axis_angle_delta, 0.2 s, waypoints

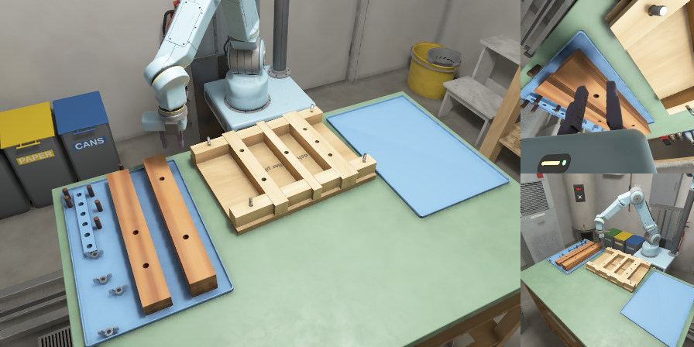R 380 -327 119, 1 1 -100, 40 92 1, 29. Base. Camera 1235 -483 821, -66 30 -69, 41 91 0

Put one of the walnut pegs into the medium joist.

position: -2.3 -4.6 0.0; rotation: -0.07 0.03 -1.00 6.5; gripper: 2.6
